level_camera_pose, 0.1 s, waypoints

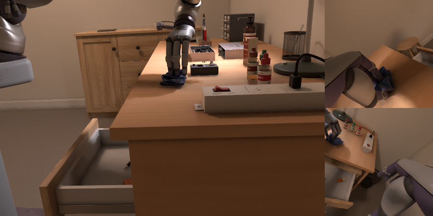R -337 -18 571, 0 100 0, 93 0 -36, 106, tips 16 -12 136, 28 115 137, 5 116 138, -18 116 134. L 27 167 798, -7 95 -29, 18 30 94, 19, tips 17 -34 137, 24 -69 138, 6 -69 138, -13 -70 134. Camera 942, -2 32 95, 100 5 0
R416496393500600500593500464106t500500500i500500500m500500500r500500500 L507542450493595471518530594019t500500500i500500500m500500500r500500500

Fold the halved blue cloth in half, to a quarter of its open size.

L507542450494596474519527595023t500503500i500496500m500496500r500498499
